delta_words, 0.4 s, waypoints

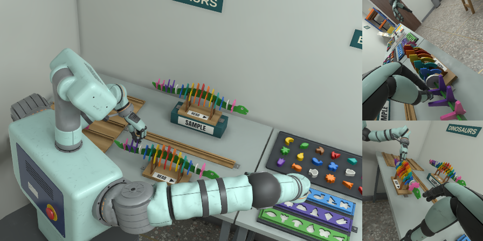R 292 1182 1042, -45 89 2, -29 -17 94, 81, tips 13 -10 103, 18 89 104, 3 90 105. L -76 1244 1335, 4 100 -2, -92 4 39, 0, tips 14 -34 105, 14 -46 106, 5 -38 56. Base. Camera 1354, 5 65 76, 100 -7 0

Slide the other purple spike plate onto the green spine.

R right 0t500500500i500500500 L right 0t500500500i500500500m500500500 B500500500
